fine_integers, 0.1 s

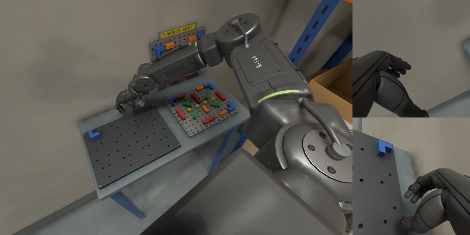R 572 -165 948, 0 1 -100, 74 68 1, 30, tips 13 18 104, 20 60 105, 5 60 105, -8 34 55, -18 33 50. L 460 220 1208, 0 0 -100, -100 0 0, 81, tips 13 10 103, 18 -89 104, 3 -90 105, -11 -90 102, -24 -88 86. Base. Head -38 53. Camera 112 -46 1482, 47 -38 -80, -62 -78 0
57208,-16487,94810,12604,28772,120,2954,1255,1825,10414,2013,6039,10508,546,6040,10520,-839,3405,5549,-1833,3286,4961,45995,22039,120843,22214,-22207,-42,8060,1264,1034,10330,1774,-8904,10425,332,-8953,10525,-1054,-9009,10211,-2367,-8787,8574,0,0,0,-6720,9238

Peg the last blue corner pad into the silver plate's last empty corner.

58165,-10460,94837,9402,29991,116,2914,1272,1901,10417,1972,5965,10508,543,6047,10516,-840,3407,5563,-1785,3278,4888,46001,22039,120857,22205,-22200,-18,8060,1263,1034,10330,1774,-8903,10426,332,-8953,10525,-1054,-9009,10211,-2367,-8787,8574,-11,-7,0,-6719,9236
